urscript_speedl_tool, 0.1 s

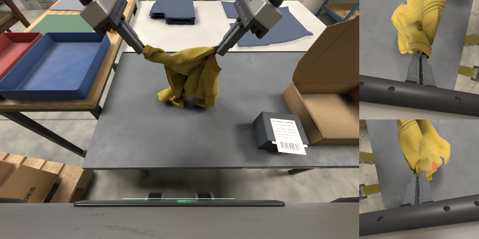R 109 212 348, -48 88 0, 0 0 100, 4. L -105 211 352, 48 88 1, 1 0 -100, 2. Base. Head 0 58. Camera 468, 0 85 53, 100 0 0

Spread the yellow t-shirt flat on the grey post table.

speedl(in_tool([0.066, 0.009, -0.155, 0.03, 0.11, 0.02]), a=5) # right
rq_move(247) # right
speedl(in_tool([0.056, -0.004, -0.156, -0.03, 0.16, -0.02]), a=5) # left
rq_move(248) # left
set_base([0.000, 0.000, 0.00])
set_head([0.00, 0.00])
